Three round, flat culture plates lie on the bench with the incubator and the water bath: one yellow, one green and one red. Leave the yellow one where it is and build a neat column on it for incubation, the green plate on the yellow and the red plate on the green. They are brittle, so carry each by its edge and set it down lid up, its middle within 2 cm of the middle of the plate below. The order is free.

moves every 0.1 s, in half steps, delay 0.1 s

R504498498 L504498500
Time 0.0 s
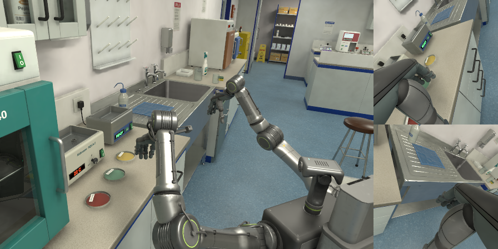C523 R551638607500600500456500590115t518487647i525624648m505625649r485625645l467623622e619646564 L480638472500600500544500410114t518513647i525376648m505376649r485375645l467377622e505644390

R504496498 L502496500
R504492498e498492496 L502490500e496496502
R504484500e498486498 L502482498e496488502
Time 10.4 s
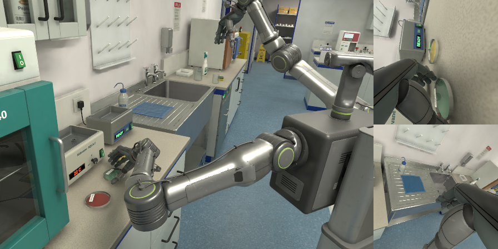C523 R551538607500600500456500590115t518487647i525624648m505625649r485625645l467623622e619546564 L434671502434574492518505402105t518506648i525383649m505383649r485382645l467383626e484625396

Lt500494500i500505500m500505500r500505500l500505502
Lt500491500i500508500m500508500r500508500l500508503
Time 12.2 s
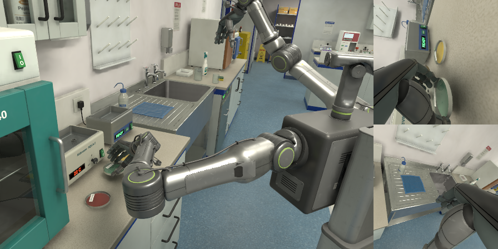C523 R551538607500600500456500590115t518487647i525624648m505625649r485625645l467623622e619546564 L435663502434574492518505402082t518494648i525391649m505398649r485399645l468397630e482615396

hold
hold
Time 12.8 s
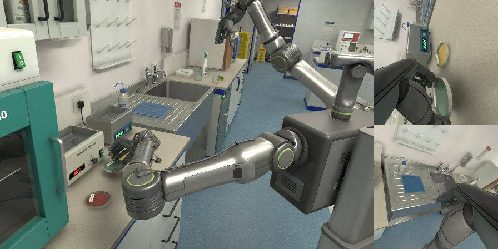C523 R551538607500600500456500590115t518487647i525624648m505625649r485625645l467623622e619546564 L435661507434574494515505401082t518494648i525391649m505398649r485399645l468397630e481617398

L515490623500524502500
L515494625500524502500
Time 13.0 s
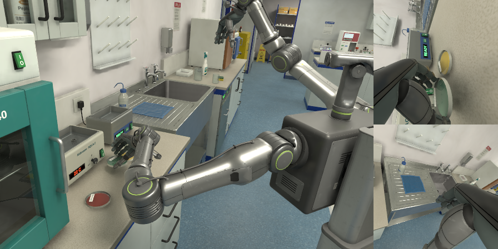C523 R551538607500600500456500590115t518487647i525624648m505625649r485625645l467623622e619546564 L435660516433574498509505401082t518494648i525391649m505398649r485399645l468397630e480627405

L517500617500524500500
L517506603502520500500
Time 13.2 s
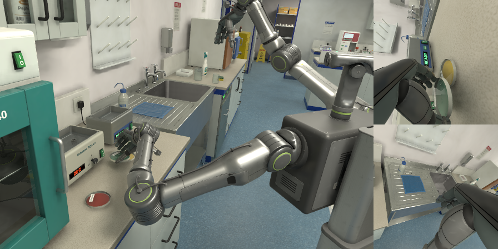C523 R551538607500600500456500590115t518487647i525624648m505625649r485625645l467623622e619546564 L436660526433574502502505400082t518494648i525391649m505398649r485399645l468397630e480638415

L513514581502516502500t502490500
L512522561502512502500
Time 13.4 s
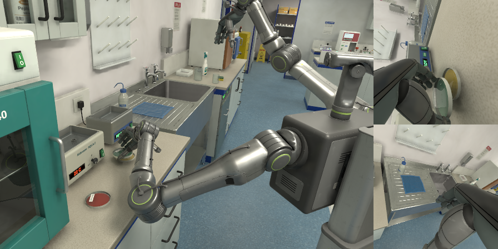C523 R551538607500600500456500590115t518487647i525624648m505625649r485625645l467623622e619546564 L437661535434575506497505400082t518494648i525391649m505398649r485399645l468397630e481646425

L508526539
L504524522500506500500t501493500i499507500
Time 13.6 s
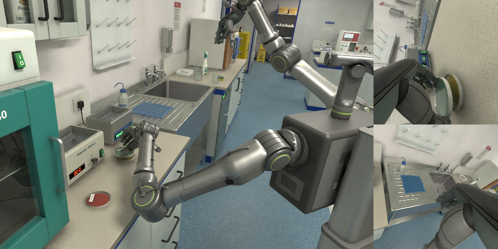C523 R551538607500600500456500590115t518487647i525624648m505625649r485625645l467623622e619546564 L438663540433574508494505400082t519494648i525391649m505398649r485399645l468397630e483651431

L503518510t500498500i500502500
L502510502t499500500i500499500
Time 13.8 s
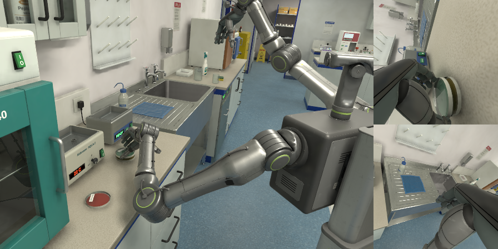C523 R551538607500600500456500590115t518487647i525624648m505625649r485625645l467623622e619546564 L438666541434574509492505400083t519495648i525391649m505398649r485399645l468397630e484654433

L504504500t500501500m500499500r500499500l500499500
Li500499500m500498500r500498500l500498500
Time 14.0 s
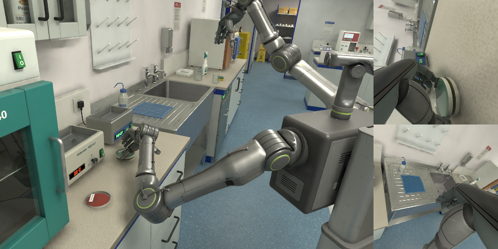C523 R551538607500600500456500590115t518487647i525624648m505625649r485625645l467623622e619546564 L438667542434574509492505400084t518496648i525389649m505398649r485399645l468397630e484655434

Lt500501500m500498500l500498500
Lt500503500i500497500m500496500r500496500l501500501
Lt500507500i500494500m500491500r500491500l500496499
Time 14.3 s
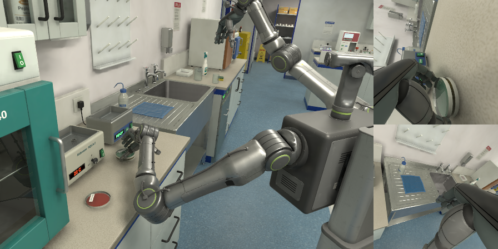C523 R551538607500600500456500590115t518487647i525624648m505625649r485625645l467623622e619546564 L438667542434574509492505400086t518496648i525389649m505396649r485397645l468395629e484655433

Lt500509500i500494501m500488500r500486500l500490497
L502494498i500494500l499490496
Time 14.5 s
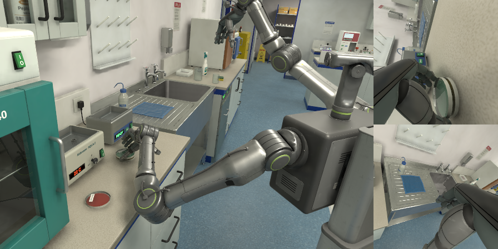C523 R551538607500600500456500590115t518487647i525624648m505625649r485625645l467623622e619546564 L438667542434574509492505400092t518499648i525385649m505392649r485393645l468393630e484655433

L501476492i500498500m500495500l499492497
L500456482i500501500l499494497
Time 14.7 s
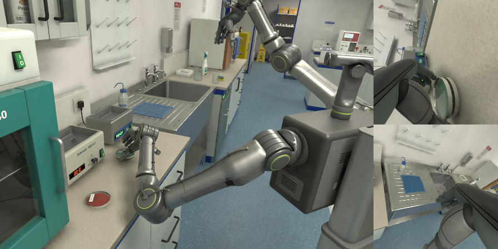C523 R551538607500600500456500590115t518487647i525624648m505625649r485625645l467623622e619546564 L438667542434574509492505400104t518505648i525381650m505385649r485384645l468388628e484655433

L498442454500496500500
L495442424500490500500i500502500
